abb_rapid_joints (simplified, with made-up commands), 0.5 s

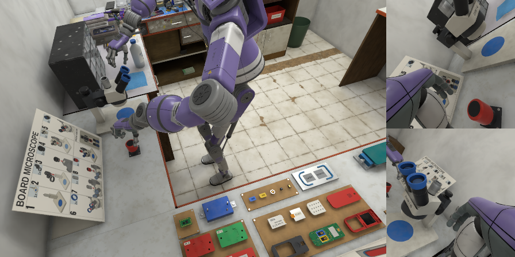R joints 60 79 -73 120 41 -16 31, 439 -222 972, 28 19 -94, 77 54 34, 53, tips 15 13 125, 24 80 126, 6 81 125, -10 40 66. L joints 79 62 -102 107 13 -24 45, 476 207 881, 32 9 -94, -69 71 -17, 72, tips 15 -3 124, 24 -90 125, 6 -90 125, -10 -40 66. Torso joints 508. Base. Camera 317 830 1584, -13 -63 -77, -95 29 -8
T_ROB_R: MoveAbsJ [59.9,78.6,-73.2,119.9,41.4,-16.4,30.9], v10, fine, tool0;
T_ROB_R: g_MoveTo 52.7;
T_ROB_R: Set_thumb [15.0,12.7,124.6];
T_ROB_R: Set_index [23.6,80.4,125.9];
T_ROB_R: Set_middle [6.0,80.5,125.4];
T_ROB_R: Set_ring [-10.0,40.3,66.1];
T_ROB_L: MoveAbsJ [78.7,62.0,-102.2,107.1,12.7,-23.5,45.1], v10, fine, tool0;
T_ROB_L: g_MoveTo 71.8;
T_ROB_L: Set_thumb [14.9,-3.4,124.0];
T_ROB_L: Set_index [23.5,-89.9,125.2];
T_ROB_L: Set_middle [5.9,-90.5,125.0];
T_ROB_L: Set_ring [-9.9,-40.3,65.9];
Set_torso [508.2];
Set_base [0.0,0.0,0.0];

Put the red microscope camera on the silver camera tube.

T_ROB_R: MoveAbsJ [59.9,78.6,-73.2,119.9,41.5,-16.5,30.9], v10, fine, tool0;
T_ROB_R: g_MoveTo 53.1;
T_ROB_R: Set_thumb [14.9,12.9,124.7];
T_ROB_R: Set_index [23.6,81.0,125.8];
T_ROB_R: Set_middle [6.0,80.6,125.4];
T_ROB_R: Set_ring [-10.0,39.7,65.3];
T_ROB_L: MoveAbsJ [69.3,56.8,-96.7,102.7,4.1,-25.3,50.2], v100, fine, tool0;
T_ROB_L: g_MoveTo 58.5;
T_ROB_L: Set_thumb [15.0,-11.7,124.0];
T_ROB_L: Set_index [23.5,-82.5,125.2];
T_ROB_L: Set_middle [5.9,-84.3,125.0];
T_ROB_L: Set_ring [-9.9,-40.3,65.6];
Set_base [0.1,0.0,0.0];
